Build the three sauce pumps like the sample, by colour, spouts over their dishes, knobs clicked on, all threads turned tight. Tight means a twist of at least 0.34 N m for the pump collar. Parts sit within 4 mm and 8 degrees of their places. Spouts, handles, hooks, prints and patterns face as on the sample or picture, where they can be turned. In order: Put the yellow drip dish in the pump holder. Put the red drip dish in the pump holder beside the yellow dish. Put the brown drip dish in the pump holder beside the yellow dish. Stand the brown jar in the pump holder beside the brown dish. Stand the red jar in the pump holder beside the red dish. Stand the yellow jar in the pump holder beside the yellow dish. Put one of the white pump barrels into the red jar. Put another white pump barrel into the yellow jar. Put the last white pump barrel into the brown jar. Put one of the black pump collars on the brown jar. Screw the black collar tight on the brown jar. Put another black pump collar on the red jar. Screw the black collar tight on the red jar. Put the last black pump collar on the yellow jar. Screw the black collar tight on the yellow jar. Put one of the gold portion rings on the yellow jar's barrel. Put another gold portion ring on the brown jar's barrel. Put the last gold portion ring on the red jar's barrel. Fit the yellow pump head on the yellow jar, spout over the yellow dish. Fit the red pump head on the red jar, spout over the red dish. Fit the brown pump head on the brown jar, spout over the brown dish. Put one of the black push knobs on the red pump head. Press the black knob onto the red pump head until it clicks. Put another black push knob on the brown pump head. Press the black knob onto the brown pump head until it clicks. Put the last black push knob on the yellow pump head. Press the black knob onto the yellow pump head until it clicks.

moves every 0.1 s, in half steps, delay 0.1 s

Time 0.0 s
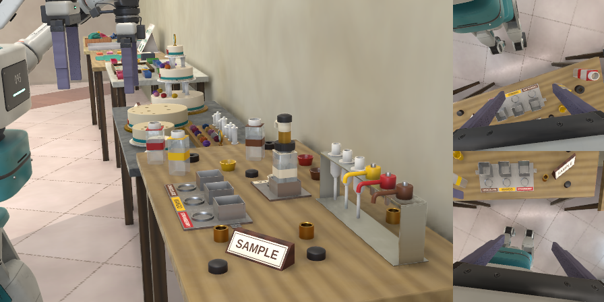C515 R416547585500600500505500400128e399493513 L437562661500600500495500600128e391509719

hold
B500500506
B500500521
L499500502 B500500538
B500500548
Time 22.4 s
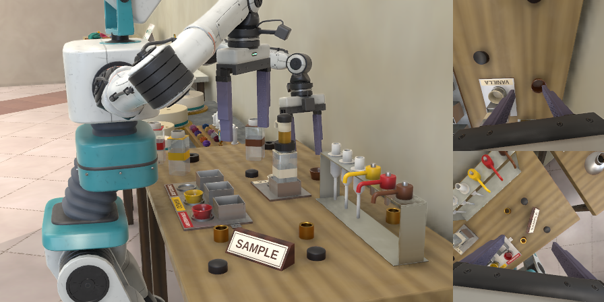C515 R510571557500600500443500418128e475533497 L561619683506598484591501541073e487543721

L521518496501496498500
hold
hold
L503500499
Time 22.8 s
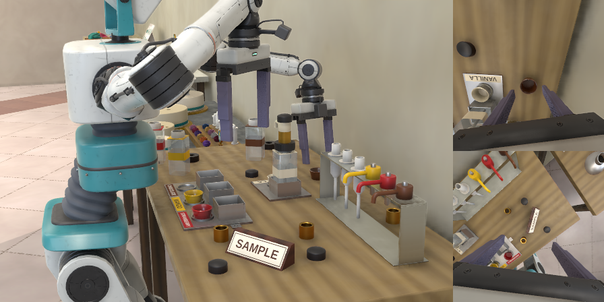C515 R510571557500600500443500418128e475533497 L567623683507599485589501546073e491547714

hold
hold
hold
hold
L500522500498498499500
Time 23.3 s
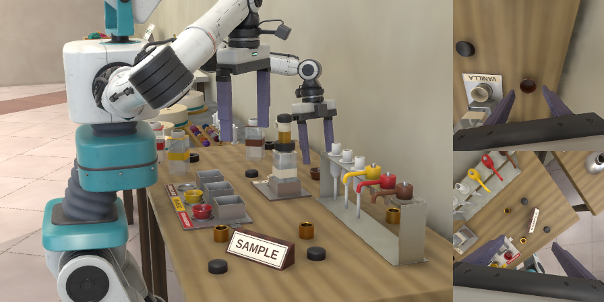C515 R510571557500600500443500418128e475533497 L567623683508599485589500546073e491547714

L497542501
L497548501
L500540500
L501522498
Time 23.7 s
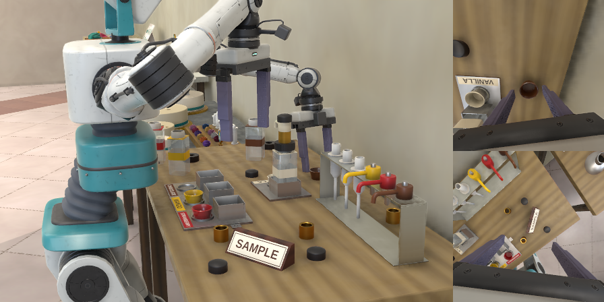C515 R510571557500600500443500418128e475533497 L567631683508598484588500547073e491551715

hold
hold
L500500500501500498472
hold
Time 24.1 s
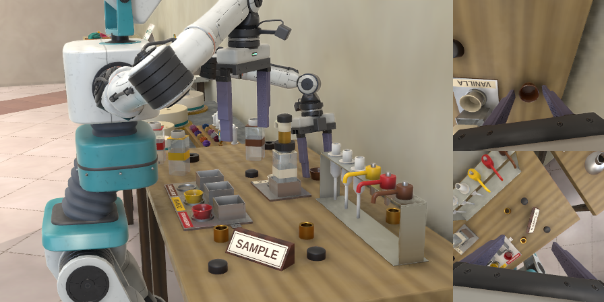C515 R510571557500600500443500418128e475533497 L567633683508598484588500547073e491552714

hold
hold
hold
hold
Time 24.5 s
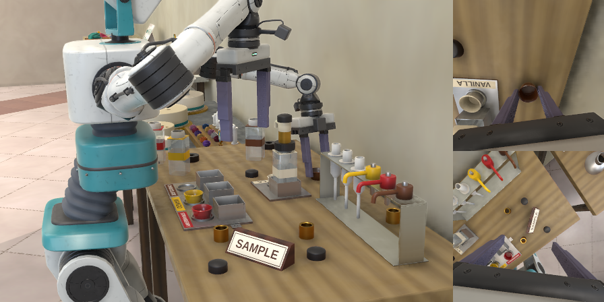C515 R510571557500600500443500418128e475533497 L567633683509598484588499547050e491552714

hold
L500500500500500500494
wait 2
L490480501500504500500
L475458504499510502500
L445450507499524502500e473458554
L414458507500538500500e456454574
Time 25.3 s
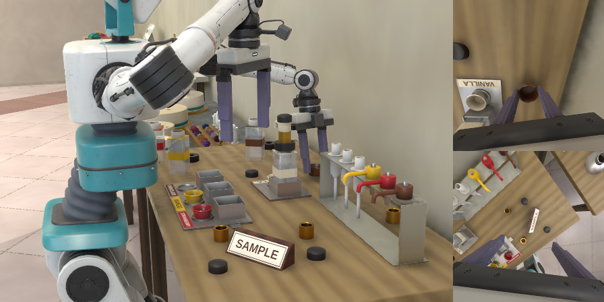C515 R510571557500600500443500418128e475533497 L565629683508598484590499544050e489549718

L394466509500546500500
L384476508501550503500
L380480506500554504500
L377484499500554504500e445486553
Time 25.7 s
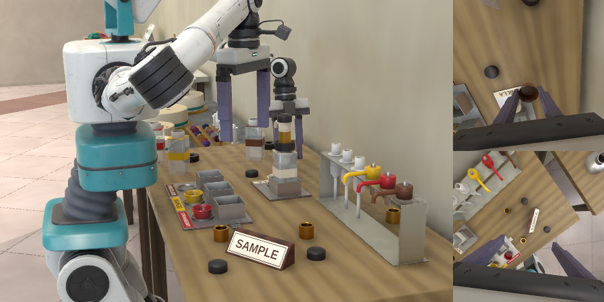C515 R510571557500600501443500418128e475533497 L543621685504598483599498512050e477542735

L380484491499554502500e448482544
L380484482499556502500
L381484473501556503500
L385484467501556503500
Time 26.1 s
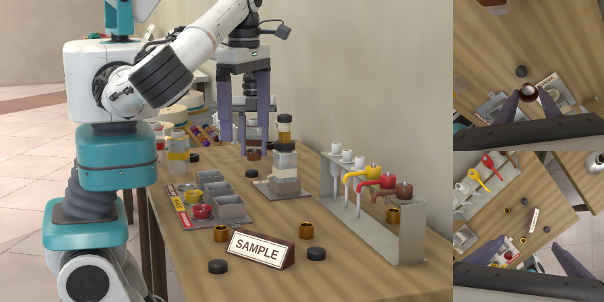C515 R510571557500600500443500418128e475533497 L516617683496598483596498471050e465539746

L389484455501554503500e491488504
L391486449501554503500e503484495
L391496445498554503500e514492488
L396508443498552503500e527494479
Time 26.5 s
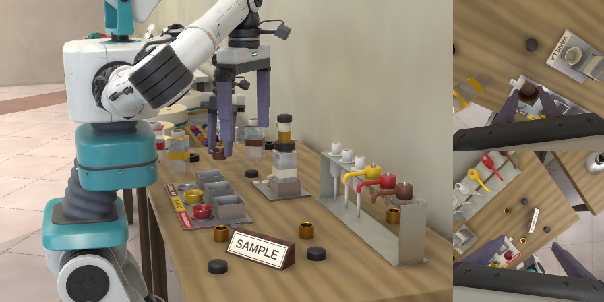C515 R510571557500600500443500418128e475533497 L492614674490599487576499434050e462536748

L413532451499544502500e539508470
L432552462499534502500
L459554478499518502500
L485544491499506502500
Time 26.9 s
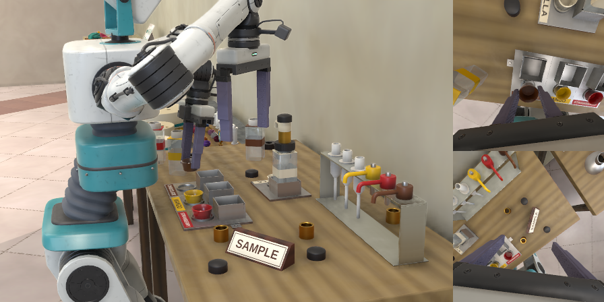C515 R510571557500600500443500418128e475533497 L472620664485598491549500413050e470538742

L497524498500502500500
hold
L500500500
hold
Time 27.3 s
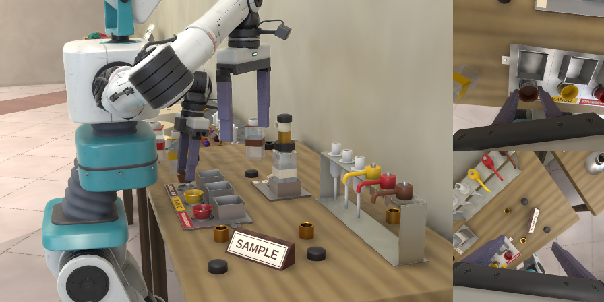C515 R510571557500600500443500418128e475533497 L470626663485598492547500412050e472542741

L500502500
L500514500
L501524498
L500526500
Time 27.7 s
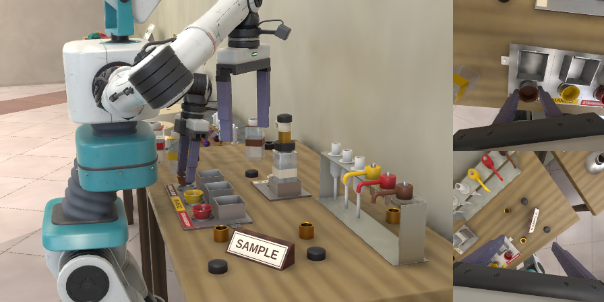C515 R510571557500600500443500418128e475533497 L470628663485598492547500412050e472542741

L500522500
L500512500
L500504500
hold
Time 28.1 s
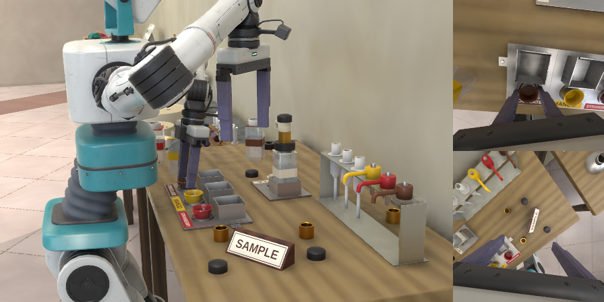C515 R510571557500600500443500418128e475533497 L470632663485598492547500412050e473545740

hold
L500502500500500500516
hold
hold
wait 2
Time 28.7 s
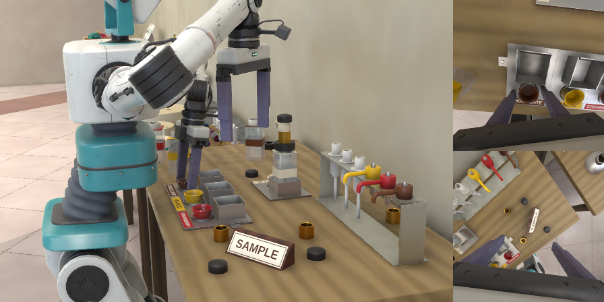C515 R510571557500600500443500418128e475533497 L470632663485598492547500412066e473545740

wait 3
L500474500
L505446508500498500512
L522432534501492498500
L541430564502482497500e430456547
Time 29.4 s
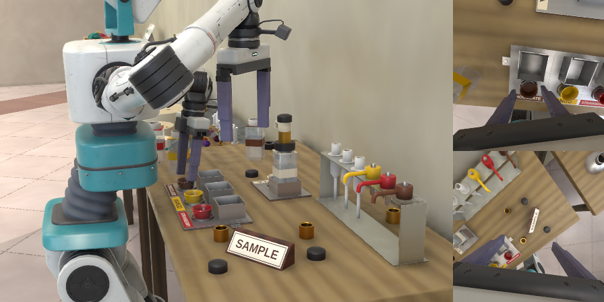C515 R510571557500600500443500418128e475533497 L471624664485599491548500412066e471542742

L555436584502476497500
L562446595505474496500
L566456600505472496500
L568462601505470496500
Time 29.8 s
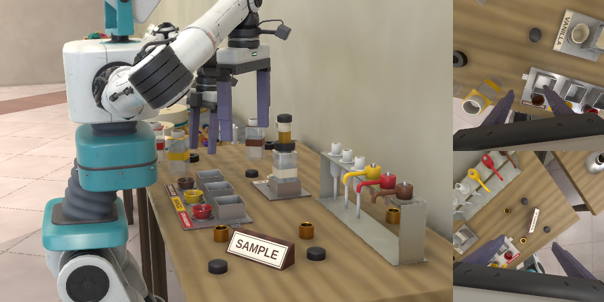C515 R510571557500600501443500418128e475533497 L484611683490599491563499423078e454536752

L569464604507470497500
L568464605508470495500e472494509
L569466604508470495500e481490505
L570468605508470495500e493490500
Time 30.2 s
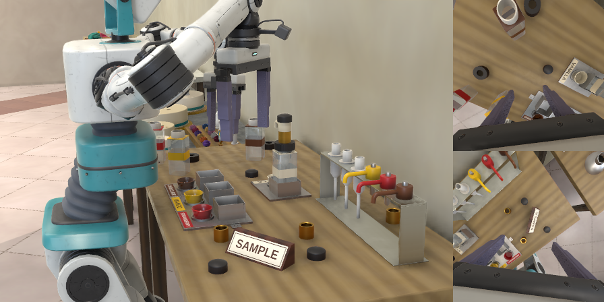C515 R510571557500600501443500418128e475533497 L499602706495600492580499440078e444536757

L569470606509470496500
L569472606508470498500
L568478601508472498500
L563488591508474498500
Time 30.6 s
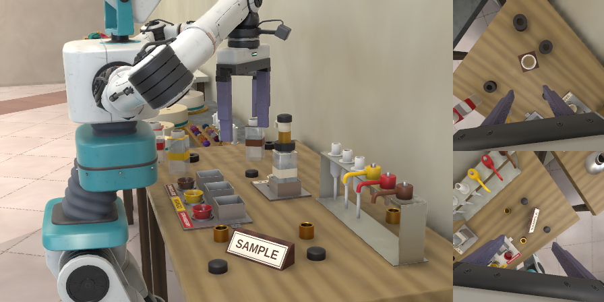C515 R510571557500600500443500418128e475533497 L515595729498600496591500459078e444534757

L548504568508480498500
L530516543507488497500
L514514520
hold
